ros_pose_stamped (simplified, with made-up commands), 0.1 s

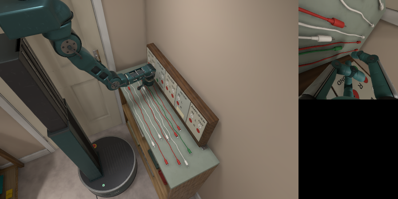R 494 214 908, 8 77 -63, 7 63 78, 27, tips 0 30 107, 16 9 153, -16 9 153. Base. Camera 151 -727 1864, 23 59 -77, 92 -39 -2
pose: {position: {x: 0.4942, y: 0.2143, z: 0.9085}, orientation: {x: 0.049, y: 0.902, z: 0.429, w: 0.023}}
gripper: {position: 0.0273}
thumb: {thumb_x: 0.0000, thumb_y: 0.0299, thumb_z: 0.1066}
index: {index_x: 0.0156, index_y: 0.0090, index_z: 0.1527}
middle: {middle_x: -0.0156, middle_y: 0.0090, middle_z: 0.1526}
base: {forward: 0.0000, left: 0.0000, turn_left: 0.000}

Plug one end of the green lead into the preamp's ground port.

pose: {position: {x: 0.4957, y: 0.2135, z: 0.8863}, orientation: {x: 0.021, y: 0.906, z: 0.424, w: 0.010}}
gripper: {position: 0.0269}
thumb: {thumb_x: 0.0000, thumb_y: 0.0298, thumb_z: 0.1066}
index: {index_x: 0.0156, index_y: 0.0088, index_z: 0.1527}
middle: {middle_x: -0.0156, middle_y: 0.0088, middle_z: 0.1527}
base: {forward: -0.0002, left: 0.0000, turn_left: 0.000}
